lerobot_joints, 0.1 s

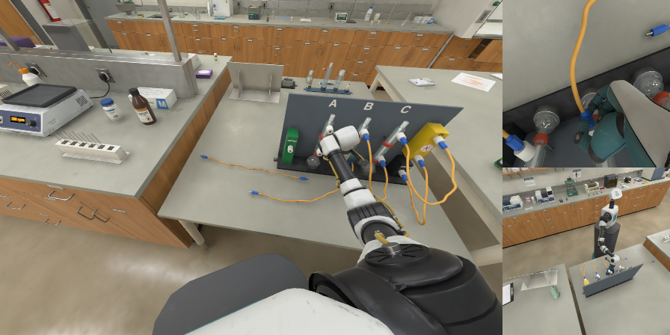R joints 21 39 73 10 -84 -99, 421 -658 132, 5 -91 -41, 13 41 -90, 1, tips 21 37 104, 18 60 108, 7 45 63, -10 43 56, -22 42 51. Torso joints 371. Base. Head -19 49. Camera 74 -31 708, 61 -22 -77, -33 -94 0
{"j1.pos": 21.3, "j2.pos": 39.4, "j3.pos": 72.8, "j4.pos": 9.7, "j5.pos": -83.7, "j6.pos": -98.7, "grip.pos": 1, "thumb_x.pos": 21.4, "thumb_y.pos": 36.5, "thumb_z.pos": 104.0, "index_x.pos": 18.0, "index_y.pos": 59.8, "index_z.pos": 108.2, "middle_x.pos": 6.8, "middle_y.pos": 44.9, "middle_z.pos": 62.9, "ring_x.pos": -10.4, "ring_y.pos": 43.2, "ring_z.pos": 56.1, "little_x.pos": -22.0, "little_y.pos": 41.7, "little_z.pos": 51.2, "t1.pos": 370.8, "forward.pos": 0.0, "left.pos": 0.0, "turn_left.pos": 0.0, "pan.pos": -19.3, "tilt.pos": 48.6}

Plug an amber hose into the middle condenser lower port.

{"j1.pos": 20.1, "j2.pos": 39.6, "j3.pos": 74.3, "j4.pos": 9.9, "j5.pos": -83.9, "j6.pos": -97.5, "grip.pos": 0, "thumb_x.pos": 20.3, "thumb_y.pos": 52.4, "thumb_z.pos": 94.8, "index_x.pos": 22.2, "index_y.pos": 40.6, "index_z.pos": 96.1, "middle_x.pos": 6.8, "middle_y.pos": 44.9, "middle_z.pos": 62.8, "ring_x.pos": -10.7, "ring_y.pos": 42.7, "ring_z.pos": 55.6, "little_x.pos": -21.4, "little_y.pos": 41.1, "little_z.pos": 51.8, "t1.pos": 370.9, "forward.pos": 0.2, "left.pos": -0.1, "turn_left.pos": 0.0, "pan.pos": -19.3, "tilt.pos": 48.6}
